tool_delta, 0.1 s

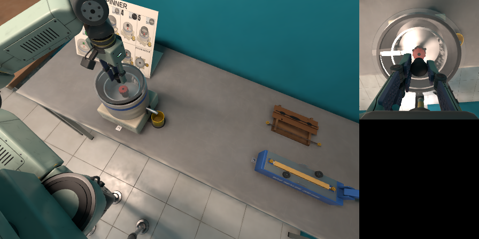R -176 479 373, 0 100 0, 86 1 -51, 27. Base. Camera 726, 6 91 41, 100 -7 0

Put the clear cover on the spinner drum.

R500500512500500500491 B500500500
